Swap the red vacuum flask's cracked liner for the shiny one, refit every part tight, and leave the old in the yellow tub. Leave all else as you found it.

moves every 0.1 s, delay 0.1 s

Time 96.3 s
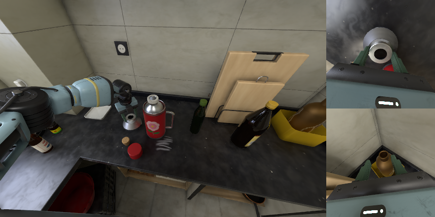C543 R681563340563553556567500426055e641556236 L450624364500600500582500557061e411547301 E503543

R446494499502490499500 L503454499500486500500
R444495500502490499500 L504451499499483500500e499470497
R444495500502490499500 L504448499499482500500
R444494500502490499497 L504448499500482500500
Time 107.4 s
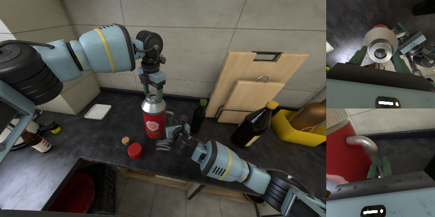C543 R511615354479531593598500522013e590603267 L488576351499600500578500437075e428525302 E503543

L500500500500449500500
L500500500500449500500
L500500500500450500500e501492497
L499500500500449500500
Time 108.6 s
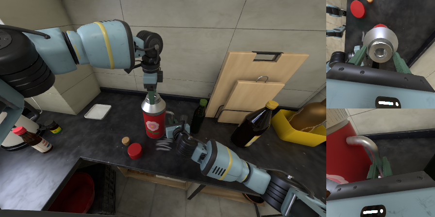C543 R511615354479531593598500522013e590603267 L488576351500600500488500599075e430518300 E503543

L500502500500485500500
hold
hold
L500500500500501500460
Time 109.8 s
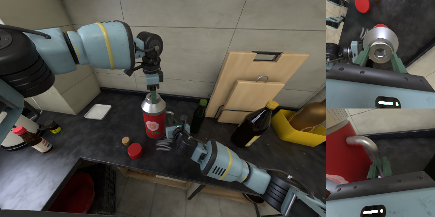C543 R511615354479531593598500522013e590603267 L488577351500600500491500600060e430518300 E503543

L500500500500553500500
L500500500500555500500
L500500500500555500500
L500500500500554500500
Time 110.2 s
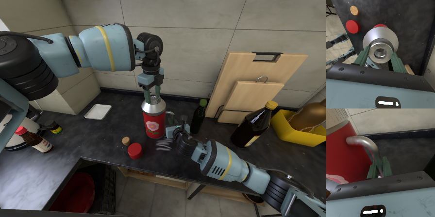C543 R511616355479531593598500522013e590603267 L488577351500600500565500576060e429521301 E503543

L500500500500554500500
L500500500500555500500
L500500500500555500500
L500500501500555500500
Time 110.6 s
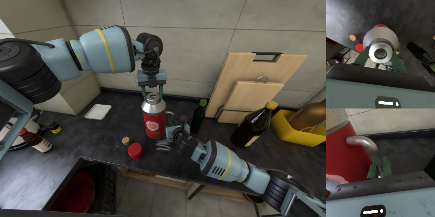C543 R511616355479531593598500522013e590603267 L488577351500600500600500505060e428524302 E503543

L500500500500555500500
L501500500500554500500e499503500
L501500500500554500500
L501500500500555500500
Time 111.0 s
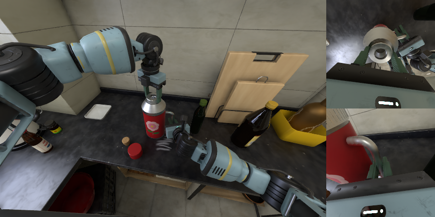C543 R511615354479531593598500522013e590603267 L488577351500600500572500431060e428526302 E503543

L501500500500555500500
L501500500500555500500
L501500500500555500500
L501500500500555500500e499500499
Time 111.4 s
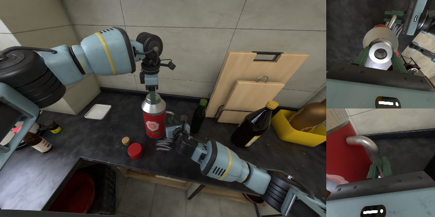C543 R511615354479531593598500522013e590603267 L488577351500600500498500400060e428528303 E503543

L501500500500554500500
L501500500500553500500
L501500500500546500500
L501500499501535500500
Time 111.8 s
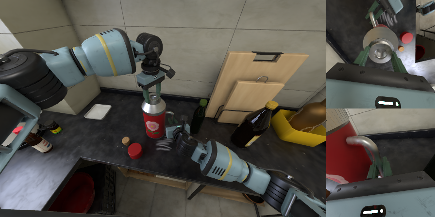C543 R511615355479531593598500522013e590603267 L488578351500600500427500432060e428529303 E503543

L501500499501520500500
hold
L501500500
L501500500500500499500
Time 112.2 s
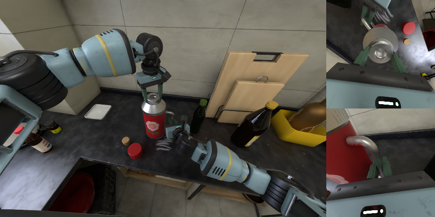C543 R511615354479530593598500522013e590603267 L488578351500600500413500452060e428530303 E503543

hold
L501500499500500500514
hold
hold
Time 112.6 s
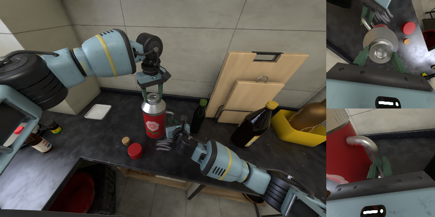C543 R511615355479531593598500522013e590603267 L488578351500600500412499452075e428530303 E503543

hold
hold
L500499501500494500500
L500498501500485500500
L500498500500470500500
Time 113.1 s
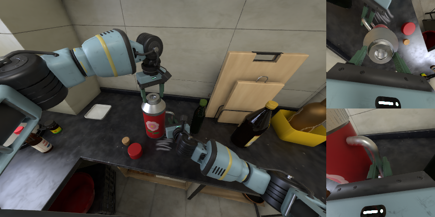C543 R511615355479531593598500522013e590603267 L488577351500600500414500449074e428529303 E503543

L500499499500457500500
L500500500500451499500
L499500500500449500500
L499500500500449500500e500494499
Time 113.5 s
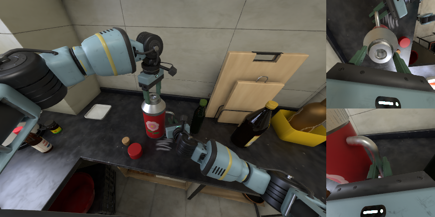C543 R511615355479531593598500522013e590603267 L488577351500600500456500410074e428529303 E503543

L500500500500449500500
L500500500500449500500
L500501500500449500500
L500500500500449500500
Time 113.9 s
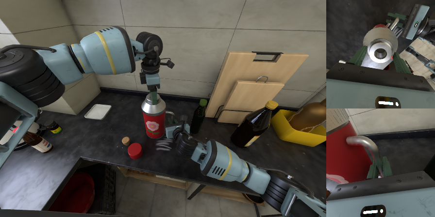C543 R511615355479531593598500522013e590603267 L488577351500600500531500405074e428527303 E503543

L500500500500449500500
L500500500500449500500e501494499
L500500500500449500500
L500499500500449500500
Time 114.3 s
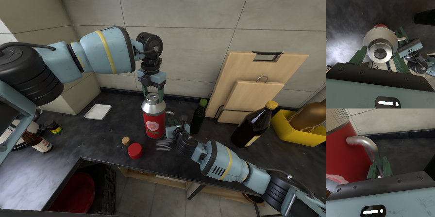C543 R511615354479531593598500522013e590603267 L488577351500600500592500462074e428524302 E503543

L500500500500449500500
L500500500500449500500
L500500500500449500500
L500500500500449500500e502492498
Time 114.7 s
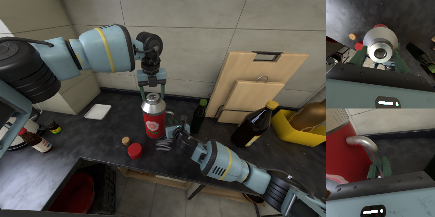C543 R511615354479531593598500522013e590603267 L488577351500600500596500528074e428523302 E503543

L500500500500450500500
L500500500500449500500
L500501500500449500500
L500500500500449500500
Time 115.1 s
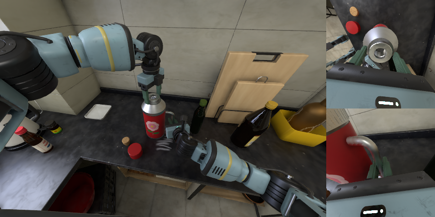C543 R511615355479531593598500522013e590603267 L488577351500600500550500587074e429521301 E503543

L500500500500450500500
L500500500500460500500
L500502500500473500500
L500502500500485500500
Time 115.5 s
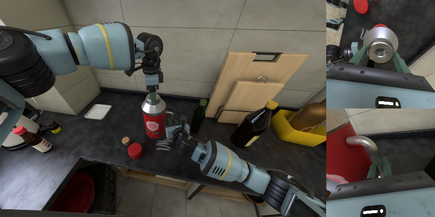C543 R511615355479531593598500522013e590603267 L488577351500600500482500598074e430519301 E503543

hold
hold
L500500500500500500460
L500500500500500500460
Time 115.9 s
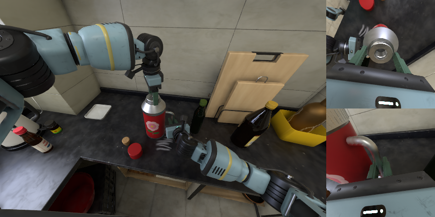C543 R511615355479531593598500522013e590603267 L488578351500600500469500595074e430518300 E503543

L500500500500501500460
L500500500500501499490
L500500499500500500490
L500500499500500500490
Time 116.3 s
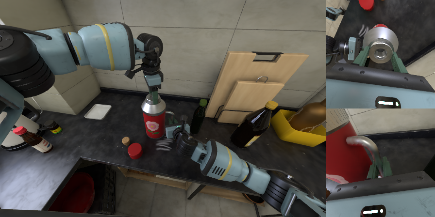C543 R511615355479531593598500522013e590603267 L488578351500600500469500595062e430518300 E503543

hold
hold
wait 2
L500500500500512500500
L500500500500525500500
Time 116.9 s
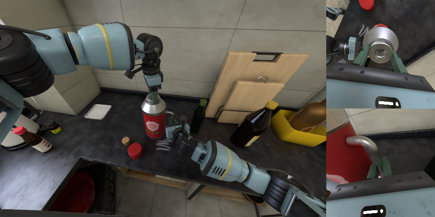C543 R511615355479531593598500522013e590603267 L488578351500600500469500595061e430518300 E503543

L500500500500538500500
L500500500500547500500e499504501
L500500500500552500500
L500500500500553500500
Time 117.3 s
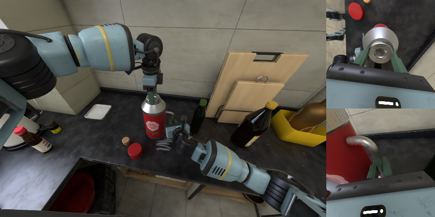C543 R511615354479531593598500522013e590603267 L488577351500600500531500595061e429520301 E503543

L500500500500553500500
L500500500500553500500
L500501500500553500500
L500500500500553500500
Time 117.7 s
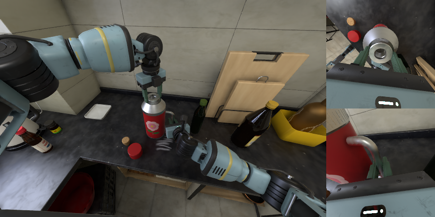C543 R511615354479531593598500522013e590603267 L488578351500600500585500553061e428522302 E503543

L500501500500553500500
L501501500500553500500e500501500
L501501500500553500500
L501501501501552500500
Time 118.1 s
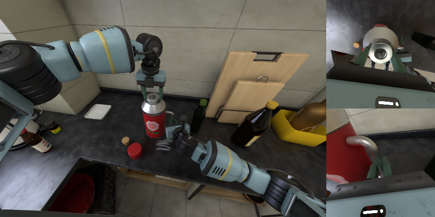C543 R511615354479531593598500522013e590603267 L488578351500600500597500476061e428524302 E503543

L501501500501548500500
L500501500500543500500
L501501500500537500500
L501500500500533500500
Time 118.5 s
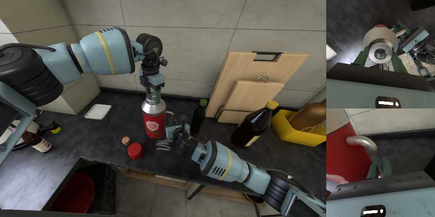C543 R511615354479531593598500522013e590603267 L488578351500600500557500418061e428526302 E503543

L501500500500531500500
L501500500501530500500
L501500500501531500500
L501500500500532500500
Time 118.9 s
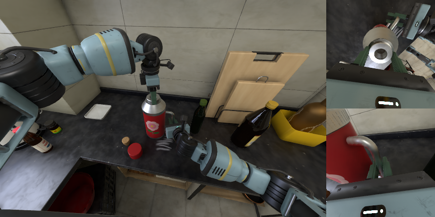C543 R511615354480531593598500521013e590603267 L488578351500600500515500401061e428528303 E503543

L501500499500532500500
L500501499500530500500
L501501499500524500500
L500501499500517500500
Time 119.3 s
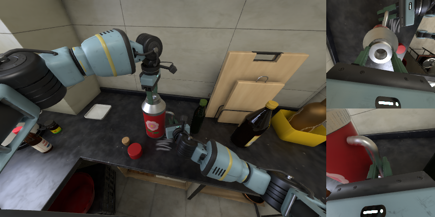C543 R511615354480531593598500522013e590603267 L488578351500600500468500405060e428529303 E503543

R500500500 L500500500500500500500
hold
hold
hold
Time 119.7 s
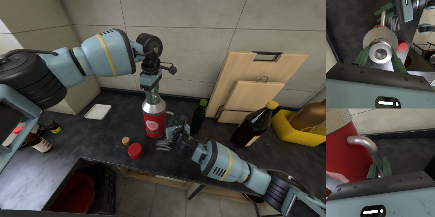C543 R511615354478531593597500523013e591603267 L488578352500600500464500407061e428529303 E503543

hold
R501500500500501500525 L500500500500499500517
hold
hold
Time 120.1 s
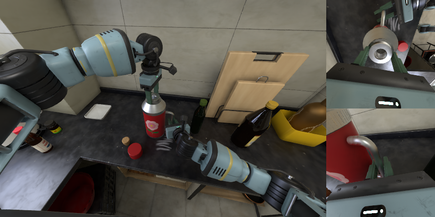C543 R511615354479531593598500522032e591603267 L488578352500600500464500407076e428529303 E503543

hold
hold
R501498495 L500498500
R503496488 L500494500
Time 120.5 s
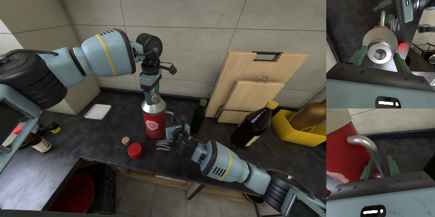C543 R511615354479531593598500522038e590603267 L488578352500600500465500406078e428529303 E503543

R505494481 L500489500
R507492476499500500500 L500486500
R511491473494500499500 L500486500
R517491472486501497500 L500488500
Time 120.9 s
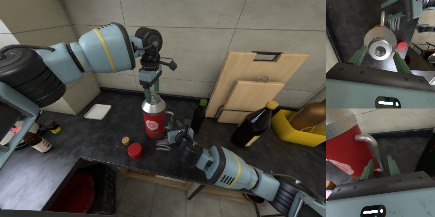C543 R515612343479534592598500522038e596603264 L488572352500600500465500406078e428526303 E503543

R523492473478501495500e516485504 L500493500
R528493473471500493500e515481509 L500497500
R531493472466499492500
R532492469464499492500
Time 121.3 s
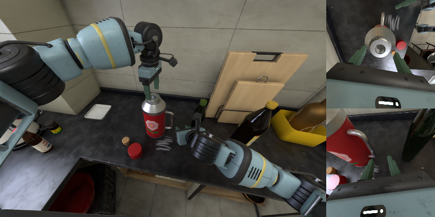C543 R524609332484564575598500521038e602598265 L488570352500600500465500406078e429525302 E503543

R531491469466500492500 L500500500
R527492473470500493500
R519493482478500495500e504482511
R509496492489500497500e503488507
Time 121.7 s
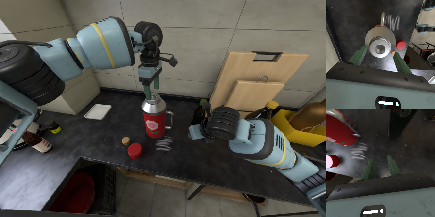C543 R537605319492593536598500522038e606586272 L488570352500600500465500406078e429526302 E503543

hold
hold
hold
L488500494
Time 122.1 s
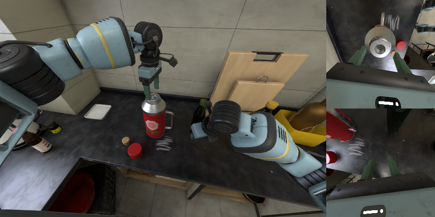C543 R538605319493594534598499522038e606585273 L488570352500600500465500406078e429526302 E503543

L475500486499500500496
L463501481
L459504478500500500500
L462514480
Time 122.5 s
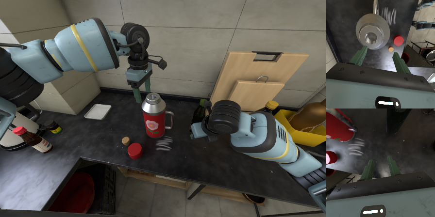C543 R538605319493594534598499522038e606585273 L476571345500600500465500406074e417526301 E503543

L468526483500501500495
L475539487499501500500
R500500500 L480546490e478520493
L483549490e481519493
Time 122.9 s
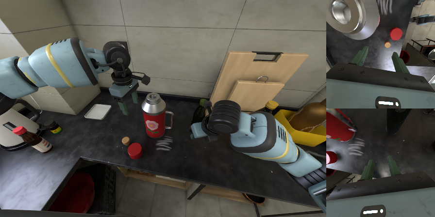C543 R538605319493594534598499522038e606585273 L463584339500600500464500407069e400531296 E503543

L483549490500500500495
L482549490
L482549491
L483549491500501500500
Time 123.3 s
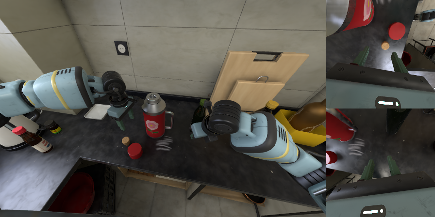C543 R538605319493594534598499522038e606584273 L455605335500600500464500407064e392540293 E503543

L484548491500501500496
L486541492
L489531494e494511495
L494517497e498504498
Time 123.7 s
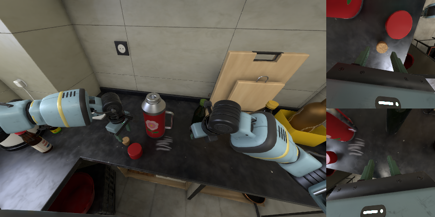C543 R538605319493594534598499522038e606584273 L449625331500600500463500407060e387550289 E503543

L498505499
hold
hold
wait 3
L500505500
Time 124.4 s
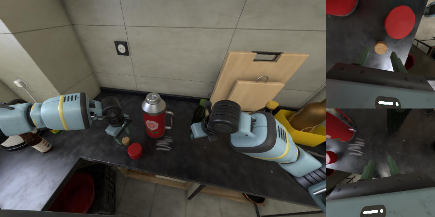C543 R538605319493594534598499522038e606585273 L448627331500600500463500407060e386551289 E503543

L500510500
L501514500
L501515500
L500513500
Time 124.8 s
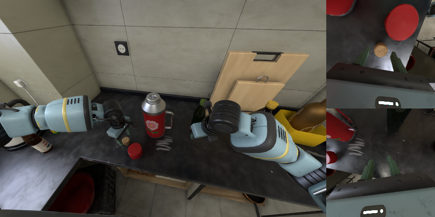C543 R538605319493594534598499522038e606584273 L448633331500600500463500407060e387554289 E503543

L500510500
L500506499
hold
hold
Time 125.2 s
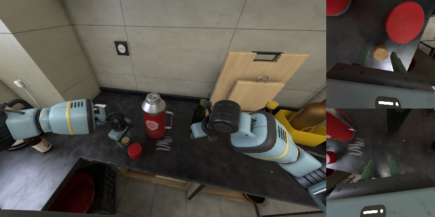C543 R538605319493594534598499522038e606585273 L448636331500600500463500407060e388555289 E503543

L500500500500500500460
L500500500500500500460
L500500500500500500460
L500500500500500500460
L500500500500500500490
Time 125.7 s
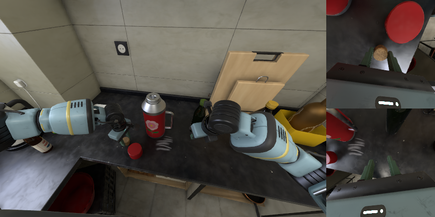C543 R538605319493594534598499522038e606585273 L448636330500600500463500407039e388555289 E503543

L500500500500500500490
L500500500500500500490
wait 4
L500492501
L501484501
L504473502
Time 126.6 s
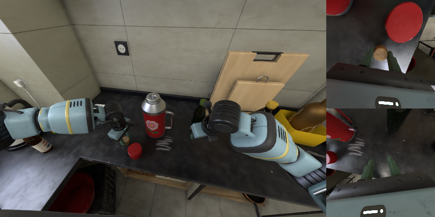C543 R538605319493594534598499522038e606584273 L448632331500600500463500407038e387554289 E503543

L507465504
L511457507
L514453508e510477508
L515451508e510475507
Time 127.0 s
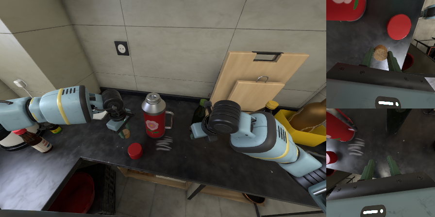C543 R538605319493594534598499522038e606584273 L452617333500600500463500407038e388549290 E503543

L515451508e512476507
L515451509
L515451509
L514451508
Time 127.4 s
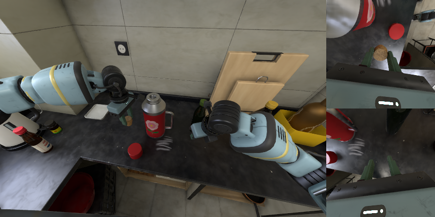C543 R538605319493594534598499522038e606585273 L458596336500600500463500407038e393538293 E503543

L515451508
L515452509
L517454510
L522463513
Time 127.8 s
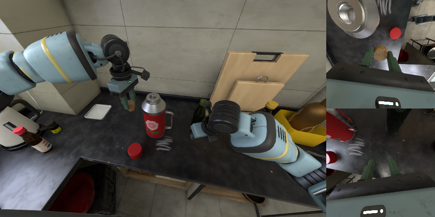C543 R538605319493594534598499522038e606585273 L465574340500600500463500407038e400529296 E503543

L529474516
L536486520e545488511
L540497522
L534505519
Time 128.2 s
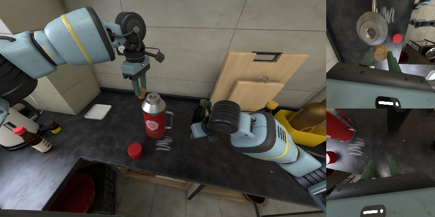C543 R538605319494594534598499522038e606585273 L479565347500600499463499407038e416523300 E503543

L524511514
L511515508
L503518503
L500516501
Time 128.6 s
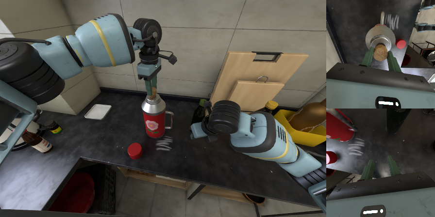C543 R538605319493594534598499522038e606585273 L487570352500600500463500407038e429525302 E503543

L500514500
L499511500
L499508500
hold
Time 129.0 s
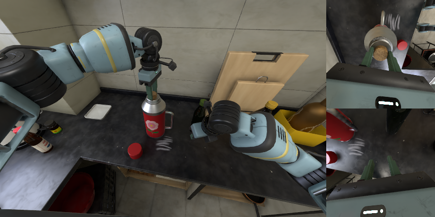C543 R538605319493594534598499522038e606585273 L487574352500600500463500407038e428528303 E503543

hold
L500500501
hold
hold
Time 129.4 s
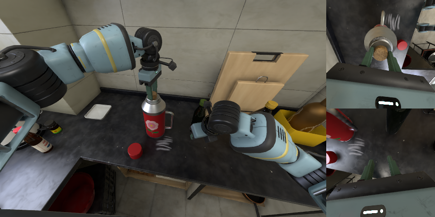C543 R538605319493594534598499522038e606585273 L488574352500600500463500407038e428527303 E503543

hold
L499501500500500500515
hold
hold
hold
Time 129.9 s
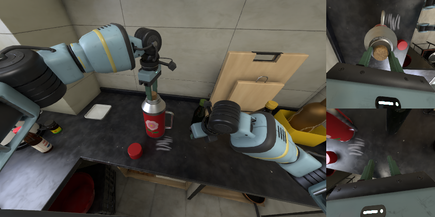C543 R538605319493594534598499522038e606585273 L487574352500600500463500407053e428528303 E503543

L501499500
L500496500
L499492499
L491486495500500500503
